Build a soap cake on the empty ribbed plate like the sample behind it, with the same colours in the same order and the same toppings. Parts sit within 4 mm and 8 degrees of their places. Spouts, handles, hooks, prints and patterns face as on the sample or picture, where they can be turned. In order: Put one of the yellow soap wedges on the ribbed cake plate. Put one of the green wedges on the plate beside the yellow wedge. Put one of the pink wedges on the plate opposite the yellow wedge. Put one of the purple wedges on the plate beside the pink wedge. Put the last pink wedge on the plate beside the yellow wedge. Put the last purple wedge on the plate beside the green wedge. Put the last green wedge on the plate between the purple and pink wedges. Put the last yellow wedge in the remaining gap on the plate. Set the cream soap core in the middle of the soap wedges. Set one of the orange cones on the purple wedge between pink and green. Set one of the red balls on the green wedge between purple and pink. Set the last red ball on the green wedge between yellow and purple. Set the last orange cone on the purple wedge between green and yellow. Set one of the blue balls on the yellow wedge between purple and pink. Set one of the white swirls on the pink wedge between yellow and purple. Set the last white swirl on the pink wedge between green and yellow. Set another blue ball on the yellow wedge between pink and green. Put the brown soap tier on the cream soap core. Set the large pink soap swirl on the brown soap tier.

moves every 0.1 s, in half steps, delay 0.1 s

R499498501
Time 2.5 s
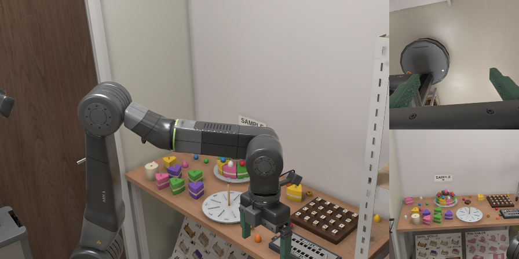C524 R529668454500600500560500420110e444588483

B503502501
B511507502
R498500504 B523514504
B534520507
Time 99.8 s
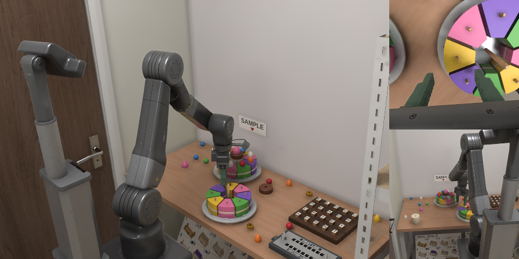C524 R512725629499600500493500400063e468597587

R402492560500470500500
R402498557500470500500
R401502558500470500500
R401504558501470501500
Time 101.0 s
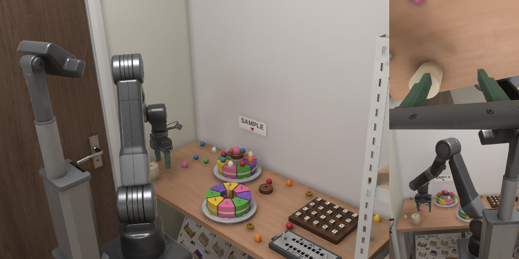C524 R450726668500600500556500417072e438602604

R448504530501484501500
R476502515
hold
hold
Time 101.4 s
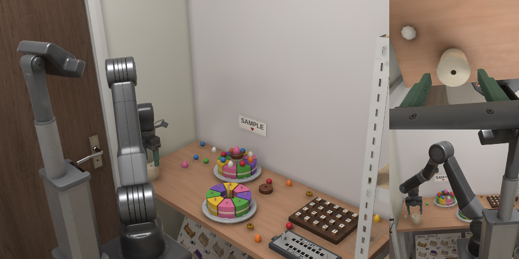C524 R438728675500600500566500425072e433605608

hold
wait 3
R502498496
hold
hold
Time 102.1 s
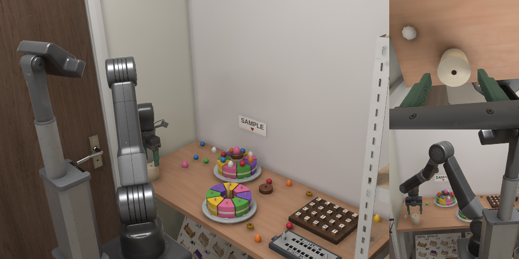C524 R438728675500600500566500425072e433605608

hold
R500514500
R499528499
R499530499
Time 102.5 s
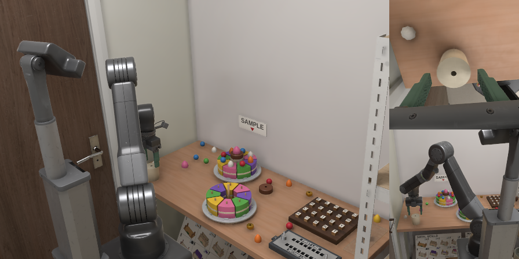C524 R438730675500600500566500425072e433606609

R500520497
R501510499
hold
hold
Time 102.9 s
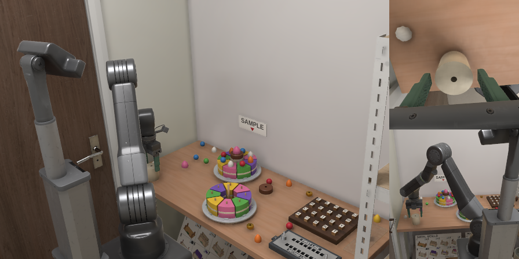C524 R438734675500600500566500425072e432608611

R500498497500500500460
R500498497500500500460
R500500497500500500460
hold
R500498497500500500460
R500498497500500500490
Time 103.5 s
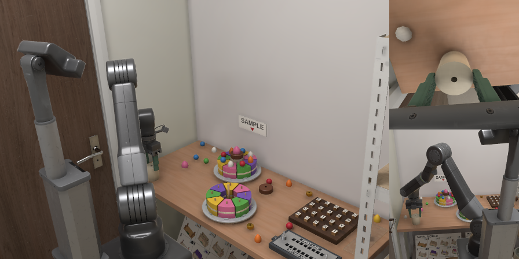C524 R438734675500600500566500425056e432608612

R501498499500500500490
R501498499500500500490
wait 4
R504480493
R514460486
R535448470
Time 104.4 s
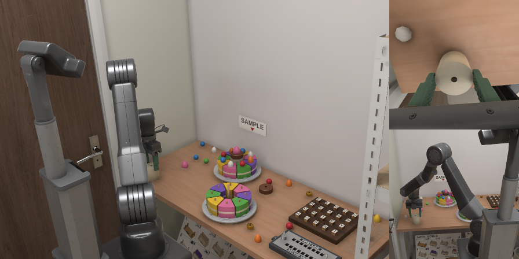C524 R439733675500600499566500425056e432607611

R555446453
R569450442
R575456437
R577462435
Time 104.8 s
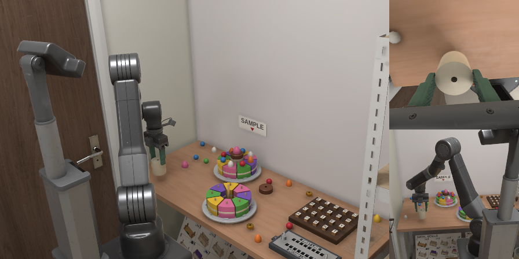C524 R449722666500600500566500425056e438600600

R578464434
R578466434
R579468433
R581470434
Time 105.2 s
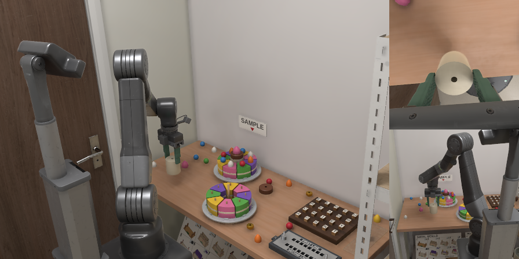C524 R466714652500600500566500425056e445593587

R581472434
R579472433
R581474431
R582476433
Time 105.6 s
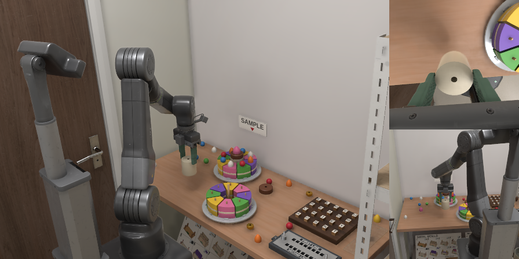C524 R483709638499600500566500425056e450590576

R581478434
R581478434
R581482431
R578486434
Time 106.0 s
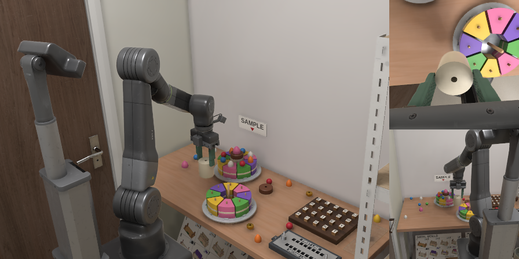C524 R500704624499600500566500425056e454588568

R574490441
R558500453
R540508467
R520506484
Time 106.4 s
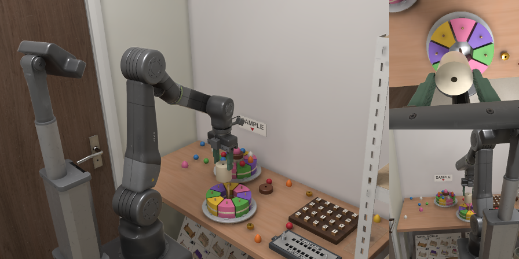C524 R515702612500600500566500425056e457588565

hold
R500498500
hold
hold
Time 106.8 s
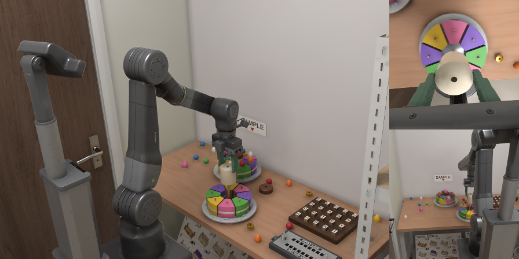C524 R518703610500600500566500425056e459588566

hold
hold
R497500500
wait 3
R499510499
R499522499
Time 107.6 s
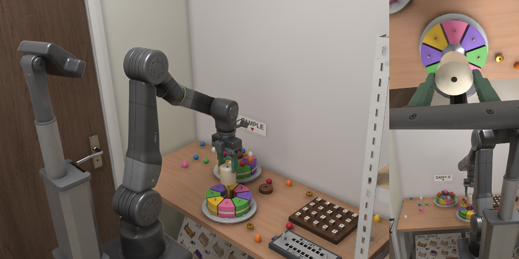C524 R517704610500600500566500425056e459588566

R499528499
R499528499
R499532499
R499542499
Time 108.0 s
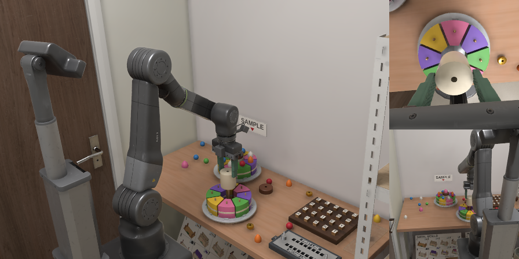C524 R517709610500600500566500425056e461589569

R499548499
R499546499
R499546499
R499546499
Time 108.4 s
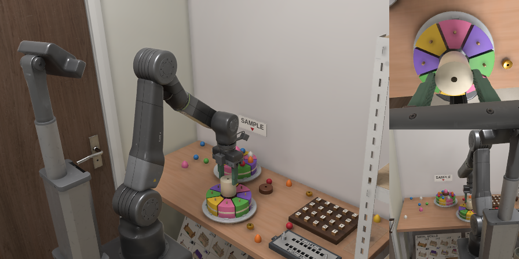C524 R517717610500600500566500425056e465591574

R499550499
R499548499
R499540499
R499530499
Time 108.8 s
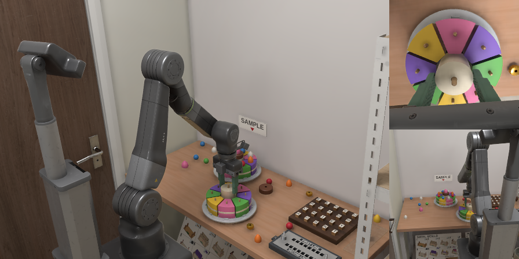C524 R517727610500600500566500425056e470594579

R499518499
hold
hold
R499502499
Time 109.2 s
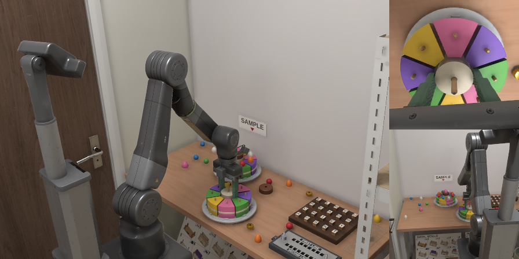C524 R517730610500600500566500425056e472596582

R499502499500500500510
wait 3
R499500499
hold
hold
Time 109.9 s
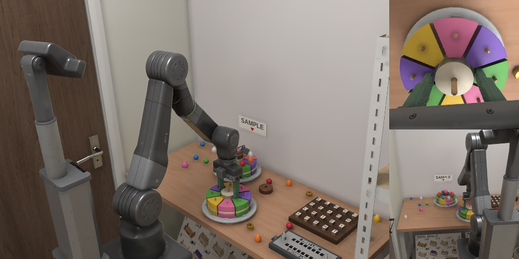C524 R517731610500600500566500425066e473596582

hold
R499478499
R499456499501500499471
R502438490
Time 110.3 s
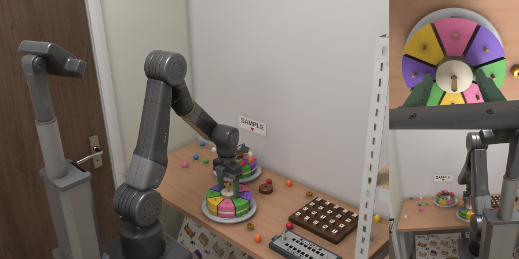C524 R517728610500600500566500425066e471595581

R508436479
R520450454
R529472431
R536496416
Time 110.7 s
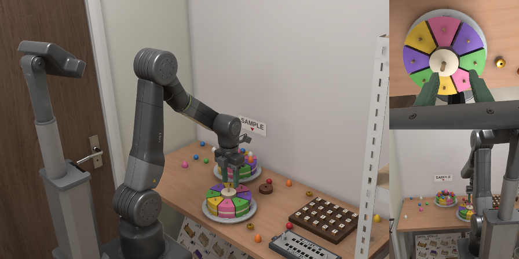C524 R520716603501600500566500425038e465591571

R539514408
R541526406499500501500
R538534409
R536540410
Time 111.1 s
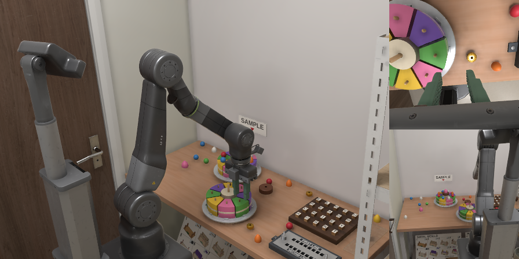C524 R528719584500600501566501425037e470591565

R536544413
R533548419
R529550429
R521546447
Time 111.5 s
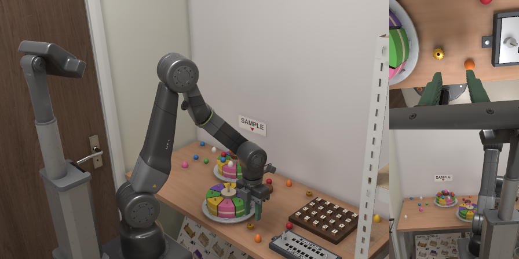C524 R536729566499600500566501425037e481594563

R514538468
R506522486
hold
hold
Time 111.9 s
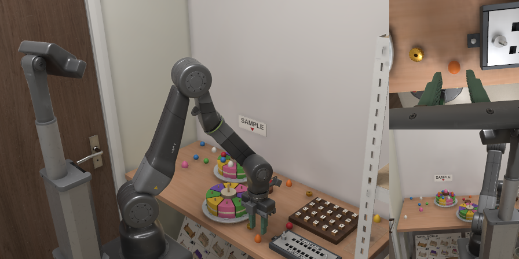C524 R539736560500600500566500425037e491598562

hold
hold
hold
R497498500
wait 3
R497514500
R497528500
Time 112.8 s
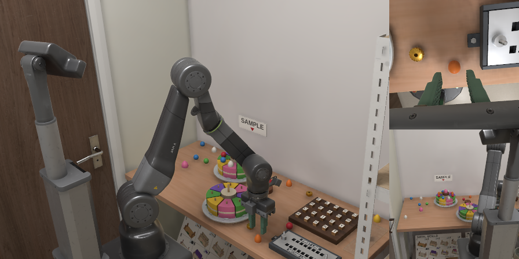C524 R538736560500600500566500425037e491598562

R497538500
R497538500
R497532500
R500522500
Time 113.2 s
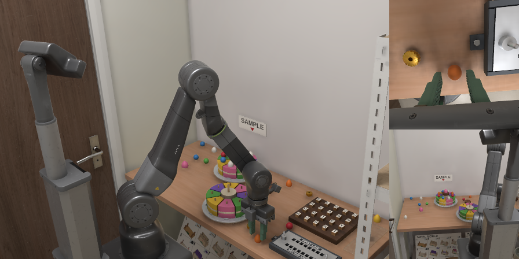C524 R538743560500600500566500425037e497602564

R500510500
hold
R497500500
R497500500501500499462
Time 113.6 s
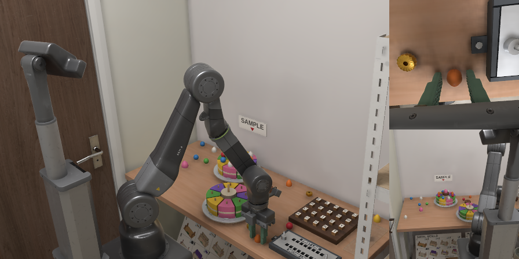C524 R538746560500600500566500425037e500604565

hold
hold
hold
hold
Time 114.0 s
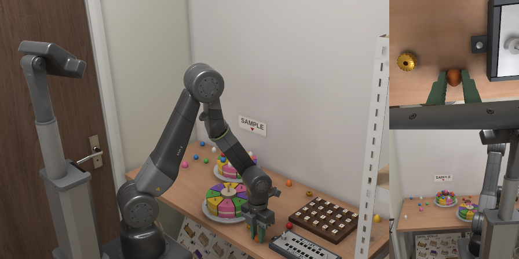C524 R538746560500600500566500425022e500604564

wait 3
R497476503
R495452513
R493434537
R491428563
R489432585
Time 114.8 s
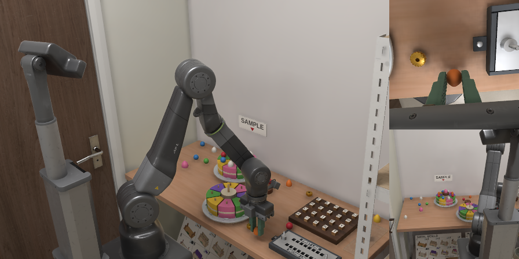C524 R538738563500600500566500425022e492599564

R486442596
R486452602
R486460602
R486468602
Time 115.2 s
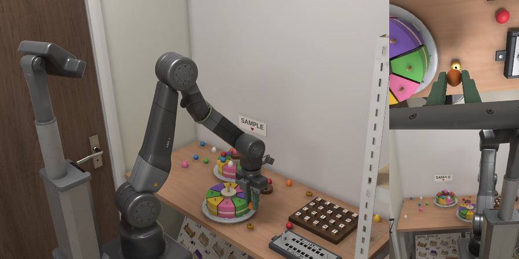C524 R536725583501600500566500425022e479594568

R486478599
R489488582
R494496558
R496500528
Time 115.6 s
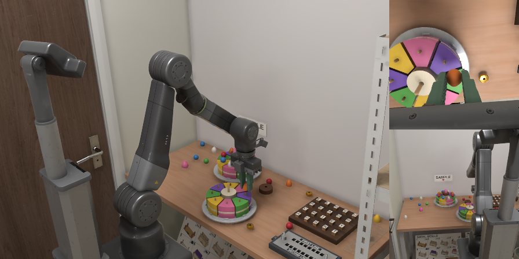C524 R533720603500600500566500425022e476595575

R497500508
hold
hold
hold
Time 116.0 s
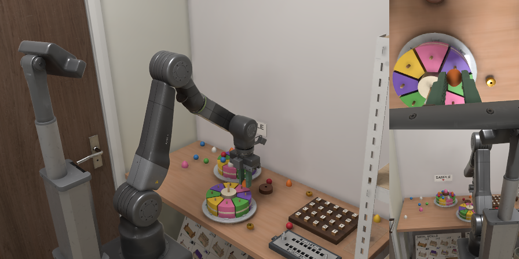C524 R533720607500600500566500425022e476595577

hold
R500500497
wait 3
R497514497
R496530496
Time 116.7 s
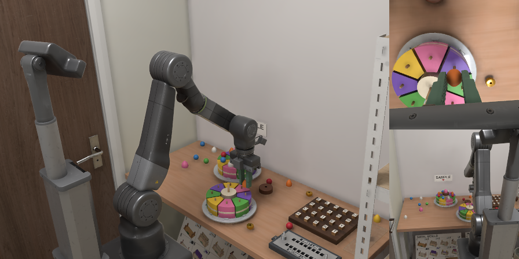C524 R533720607500600500566500425022e476595577

R497534497
R499528499
R499522499
R499518499
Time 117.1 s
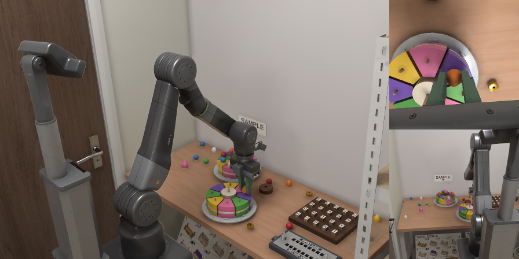C524 R533727607500600500566500425022e479597580

R499516499
R499516499
R499512499
hold
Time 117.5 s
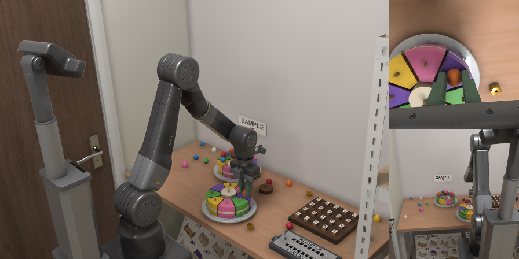C524 R533730607500600501566500425022e481599582

hold
R499504499
R499500499499500501510
hold
hold
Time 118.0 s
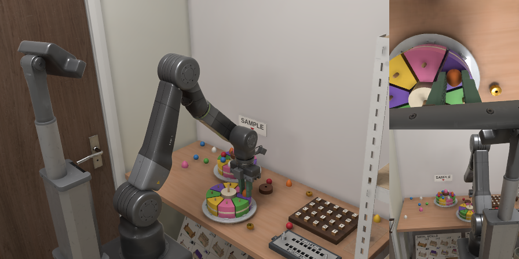C524 R533730607500600500566500425022e481599582

hold
hold
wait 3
R499478499
R500456503500498500500
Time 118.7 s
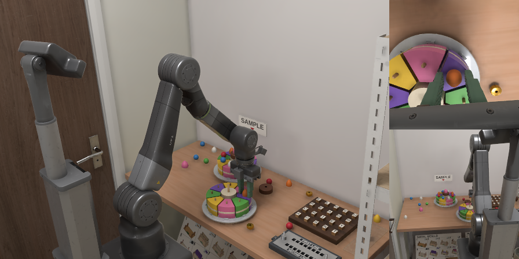C524 R533731607500600500566500425032e481599582

R510454516501496499500
R523466536500494500507
R537488559500494500500
R548508576500492500500
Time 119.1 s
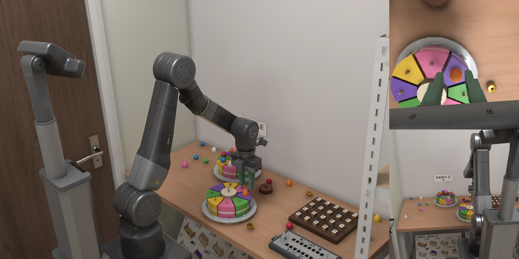C524 R535722610500600500568500427032e479597580

R553524582500490500500
R555530583500490500500
R555534583501492499500
R553534582501492499500
